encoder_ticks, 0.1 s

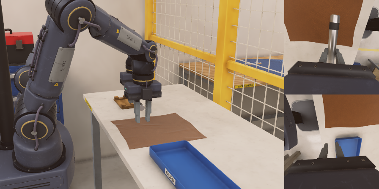R joints 8 17 26 111 -29 64 -56, 393 -170 131, -1 0 -100, 100 -1 -1, 24. L joints -9 31 5 98 -26 59 -61, 468 144 88, 0 0 -100, -100 1 0, 24. Torso joints 521. Base. Camera 49 -1123 531, 32 90 -30, 94 -34 0
2141,2240,2349,3307,1713,2777,1406,24,1944,2403,2109,3163,1749,2717,1349,24,521,0,0,2048

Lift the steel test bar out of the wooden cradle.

2141,2240,2349,3308,1713,2776,1406,24,1875,2445,2121,3148,1750,2717,1430,0,522,0,0,2048
